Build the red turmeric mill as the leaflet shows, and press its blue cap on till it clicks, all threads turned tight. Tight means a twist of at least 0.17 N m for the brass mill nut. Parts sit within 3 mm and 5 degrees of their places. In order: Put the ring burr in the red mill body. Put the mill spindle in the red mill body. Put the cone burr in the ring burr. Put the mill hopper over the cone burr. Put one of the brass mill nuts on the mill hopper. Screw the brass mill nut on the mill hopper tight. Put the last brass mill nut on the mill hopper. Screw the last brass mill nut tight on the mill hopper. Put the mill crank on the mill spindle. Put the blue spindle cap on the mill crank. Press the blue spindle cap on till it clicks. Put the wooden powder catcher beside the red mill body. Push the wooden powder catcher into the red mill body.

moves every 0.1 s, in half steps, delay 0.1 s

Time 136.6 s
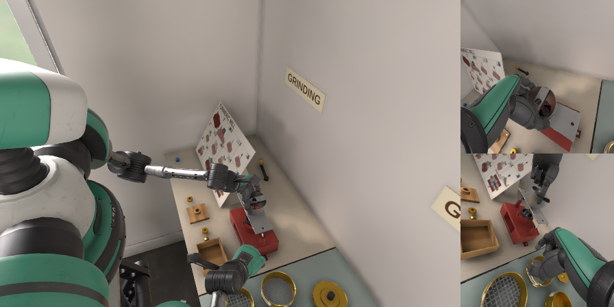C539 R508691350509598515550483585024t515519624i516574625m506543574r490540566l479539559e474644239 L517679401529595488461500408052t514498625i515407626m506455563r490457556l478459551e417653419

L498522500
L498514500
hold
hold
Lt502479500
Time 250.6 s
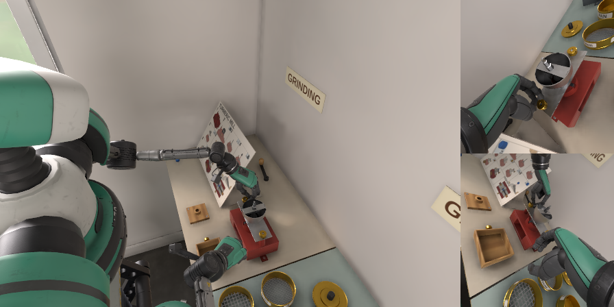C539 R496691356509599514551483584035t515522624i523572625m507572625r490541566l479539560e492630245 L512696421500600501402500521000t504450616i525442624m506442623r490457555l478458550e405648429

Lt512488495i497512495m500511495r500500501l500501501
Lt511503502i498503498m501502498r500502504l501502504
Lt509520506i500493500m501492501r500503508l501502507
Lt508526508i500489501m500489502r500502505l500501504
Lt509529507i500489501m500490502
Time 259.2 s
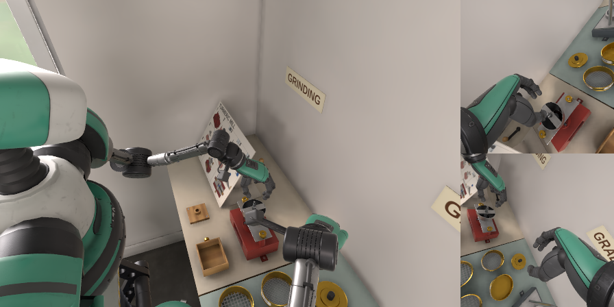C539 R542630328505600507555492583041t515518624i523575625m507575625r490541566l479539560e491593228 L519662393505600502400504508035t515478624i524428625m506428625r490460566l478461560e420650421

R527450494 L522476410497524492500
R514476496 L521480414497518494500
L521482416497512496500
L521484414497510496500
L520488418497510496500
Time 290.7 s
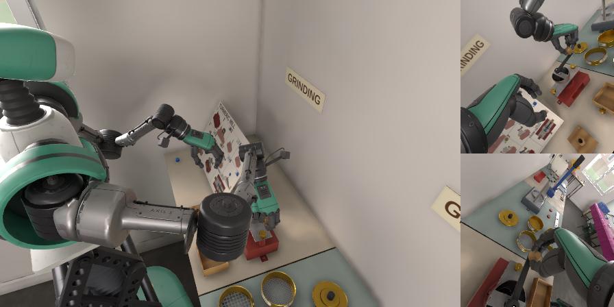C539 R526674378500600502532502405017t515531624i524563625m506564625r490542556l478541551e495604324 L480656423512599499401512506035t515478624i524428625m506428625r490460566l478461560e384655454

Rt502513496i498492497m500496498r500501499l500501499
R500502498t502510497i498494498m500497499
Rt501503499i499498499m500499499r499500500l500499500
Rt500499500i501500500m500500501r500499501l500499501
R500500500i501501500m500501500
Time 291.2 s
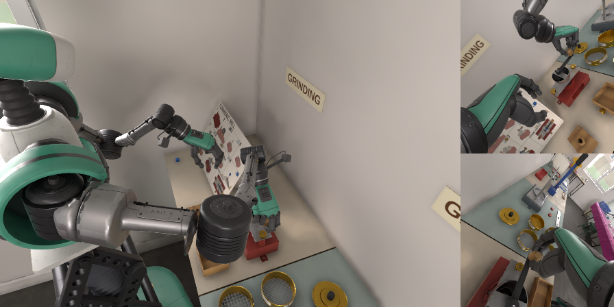C539 R526676378498600503532503405019t515530624i524564625m506564625r490543556l478542551e495604323 L480656423512599499401512506035t515478624i524428625m506428625r490460566l478461560e384655454

Rt500499500i500502500m500502500
Rt500499500i500502500m500503500
Rt500494500i500506500m500506500r500500501l501500501
Rt500492500i500507500m500507500r500499504l501498503
Rm500505500r500499503l500499502
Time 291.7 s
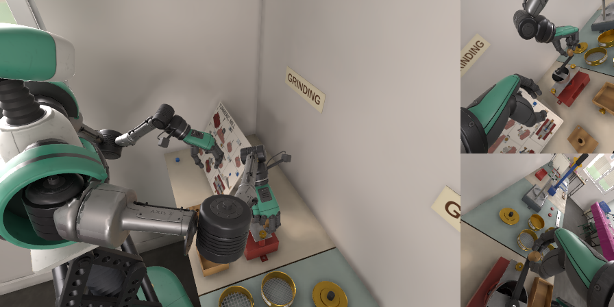C539 R526676378498600503532503405029t515525624i525569625m506570625r490542557l478541552e495604323 L480656423512599499401512506035t515478624i524428625m506428625r490460566l478461560e384655454

Rr500499506l501499505
Ri499501501r500499505
Rl501499504
Rr500500502l500500502
Rr500500502l500500502
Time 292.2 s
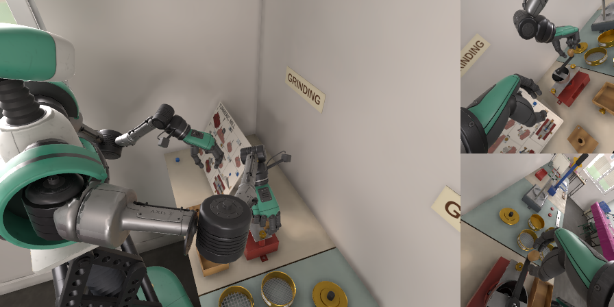C539 R526676378498600503532503405038t515520624i524573626m506573625r490540564l479539558e495604323 L480656423512599499401512506035t515478624i524428625m506428625r490460566l478461560e384655454

hold
hold
R500476500 L486514526t500498500i500501500m500501500
R500454500500498500500 L470528555500498500500t500494499i500503499m500503499r500500499l501500499
R500442500500494500500 L452542584500496500500t500499500i500501500m500501500r499500500l501500500
R498450500498486500500 L444548596500496500500r500500501
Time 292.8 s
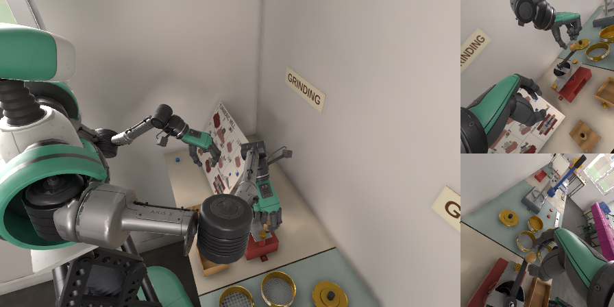C539 R526670378498600503533503406038t515520624i523573626m506573625r490540566l479539560e495603322 L476659430512599500401513505030t515475624i524430625m506430625r490460565l479461559e378655456

R502466500496468501500e499476482 L441550600500496502500r500500501
R506484497494450499500e498478476 L444548596498496502500
R509494495494440499500e498478472 L449544591498494502500
R509500495494440499500 L451546587
R509498495496440499500 L449546591500494502500
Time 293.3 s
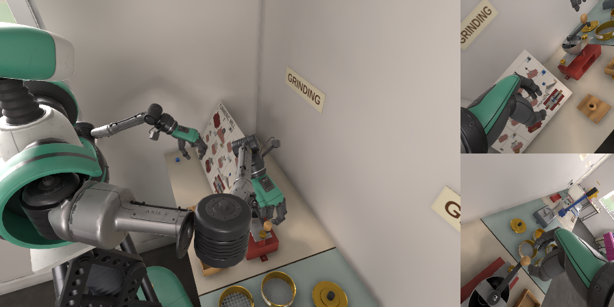C539 R527664377498600498565500424038t515520624i523573626m506573625r490540566l479539560e495597317 L462671454511599499401511501032t515477624i524429625m506430625r490460566l479461560e354652464

R509500495497440496500 L444550598500492502500
R511500494497438496500 L441554600500490502500
R513502494497440496500 L443554600500490502500
R513502494497440496500 L449550591499490504500
R515504492499440494500 L454546582499490504500
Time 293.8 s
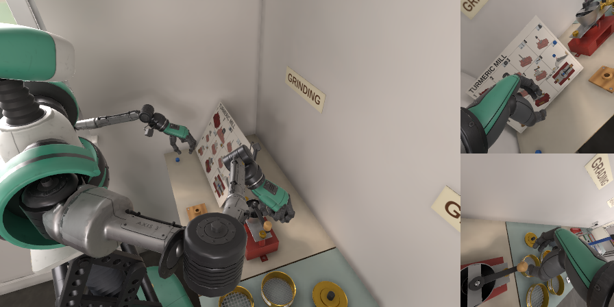C539 R530664376502600495594496467038t515520624i523573626m506573625r490540566l479539560e492595306 L447684479510599499401510494032t515477624i524429625m506430625r490460566l479461560e336644468

R515504492501438494500e472492438 L452550584501488504500
R515504492501440496500 L449556589501486506500
R515504492501440496500 L451556587501480508500
R515508492501440496500 L455556578499476508500
R517510491504438497500 L463562564500476510500
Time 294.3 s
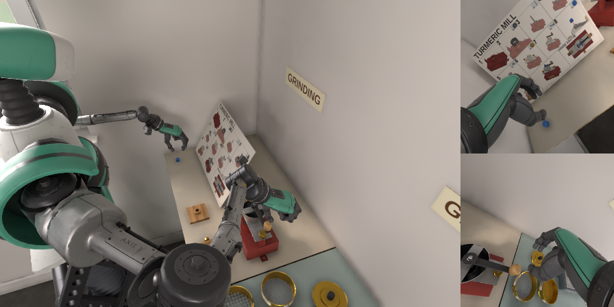C539 R534665374509600498598492520038t515520624i523573626m506573625r490540566l479539560e486595292 L435698501505600500402505481032t515477624i524429625m506430625r490460566l479461560e330639469

R519510491506440497500 L471568551502478510500
R517512493508440499500 L485570531501484506500
R515512494508440499500 L494566511
R516510496506442499500 L500542502
R514508496506448499500 L500516500502500502500
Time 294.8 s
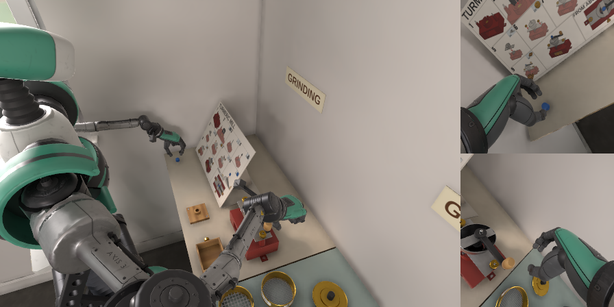C539 R539668373508599508570488570038t515520624i523573626m506573625r490540566l479539560e479595282 L429715509500600499405500468032t515477624i524429625m506430625r490460566l479461560e334644466

R512508498504450497500
R514508496504452497500
R514508496504454497500
R512510498504450497500
R510510500504446497500
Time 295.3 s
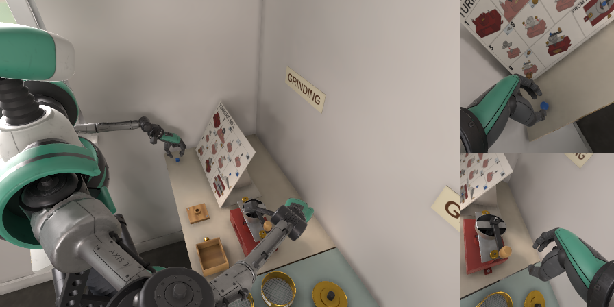C539 R542670372506599514540485590038t515520624i523573626m506573625r490540566l479539560e480596283 L429715510500600500405500468032t515477624i524429625m506430625r490460566l479461560e334644466

R506504501504460499500
R502500502
L500500500
hold
hold
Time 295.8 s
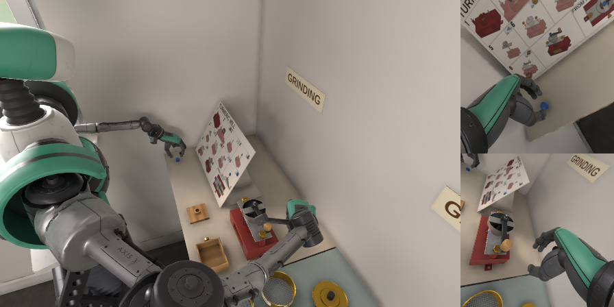C539 R543671373503599517519483597038t515520624i523573626m506573625r490540566l479539560e483599287 L429715510500600500405500468032t515477624i524429625m506430625r490460566l479461560e334644466

L499514504
L497528509500498498500
L497536507
L499534504
L500522500
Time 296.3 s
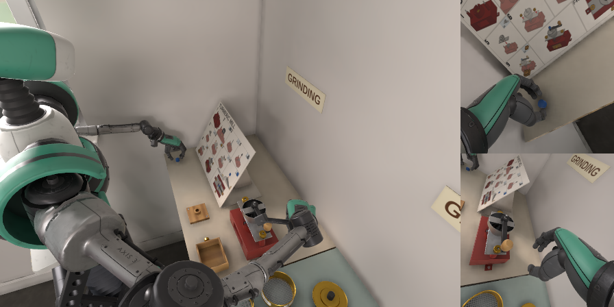C539 R543671373503599517519483597038t515520624i523573626m506573625r490540566l479539560e483599287 L429721511500600500406500467032t515477624i524429625m506430625r490460566l479461560e336645465

L500510500
hold
Lt500497500i500503500m500503500
Lt500492500i500509500m500508500
Lt500488500i500512500m500512500
Lt500498500i500501500m500501500
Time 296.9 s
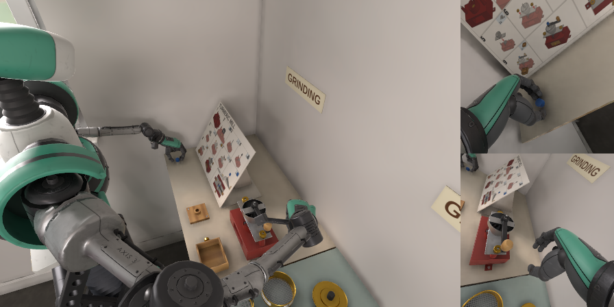C539 R543671373503599517519483597038t515520624i523573626m506573625r490540566l479539560e483599287 L429723511500600500406500467022t515472624i524435626m506435625r490460566l479461560e337646465

Lt500494499i499503499m500503499r500500498l500500499
Lt501489496i499505498m500505497r500500497l500500497
L500498500t501485496i499508498m500508497r500500497
L500488500r500500497l501500497
L500476500r500500497l501499497e492498499
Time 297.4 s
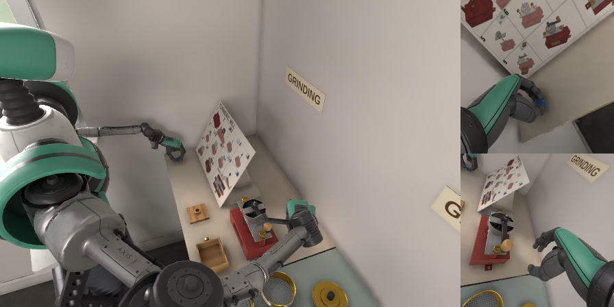C539 R543671373503599517519483597038t515520624i523573626m506573625r490540566l479539560e483599287 L429723511500600500406500467013t516466624i524439625m507438625r490460564l479461557e337646465

L500470500r500500497
L500472498r500500497l500500498
L500480500r500499497l500500498
hold
hold
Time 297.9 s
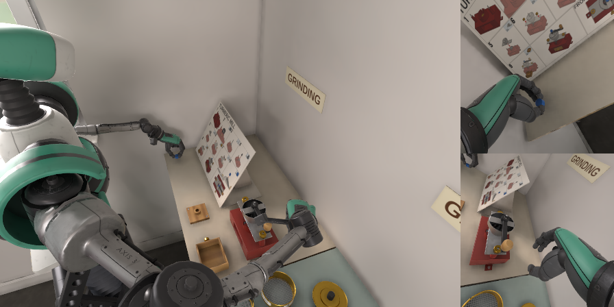C539 R543671373503599517519483597038t515520624i523573626m506573625r490540566l479539560e483599287 L429717511501600500406501467012t516466624i524439625m507438625r490460559l479460553e335645465

Lr500499498l500499498
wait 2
L521488479r499499499l500499499
L544476455500502500500
L560466432498502498500
L563462421498504498500
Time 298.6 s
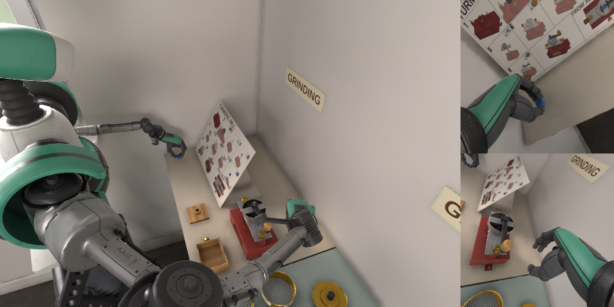C539 R542671373503599517519483597038t515520624i523573626m506573625r490540566l479539560e483599287 L433715507501600500405501467012t516466624i524439625m507438625r490458556l478458551e336646464

L564458415498504498500
L564456415497504496500
L563456413495506497500
L561456414495506497500
L562456416495506497500
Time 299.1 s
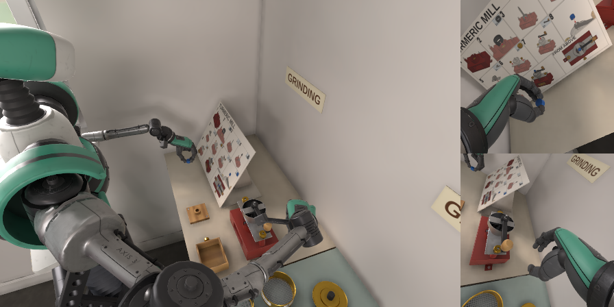C539 R543671373503599517519483597038t515520624i523573626m506573625r490540566l479539560e483599287 L449704486503600498404502471012t516466624i524439625m507438625r490458556l478458551e343652460

L562456416495504497500
L563458413495506497500
L563458413497506496500
L563456413497506496500
L562456416495506497500
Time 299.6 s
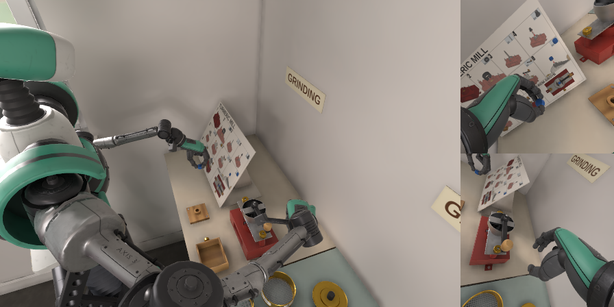C539 R543671373503599517519483597038t515520624i523573626m506573625r490540566l479539560e483599287 L465694464505600495403504476012t516466624i524439625m507438625r490458556l478458551e356658455

L562456416495508497500
L564458415497508496500
L566456415497508496500
L566456417497508496500
L566456417497510496500e578482494
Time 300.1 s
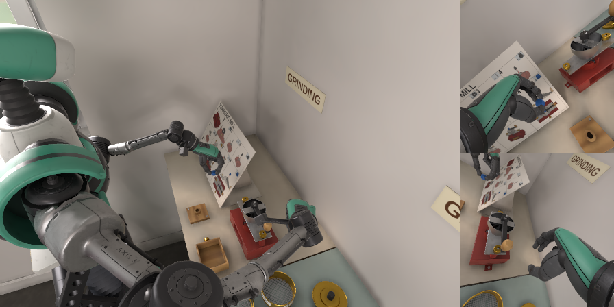C539 R543671373503599517519483597038t515520624i523573626m506573625r490540566l479539560e483599287 L484682440507599491402506482012t516466624i524439625m507438625r490458556l478458551e377660448

L566456417498510498500e580466520
L563458421498510498500e582452536
L561460426498512498500e582448530
L563460425500512498500e579454502
L565460423500512498500e581460471
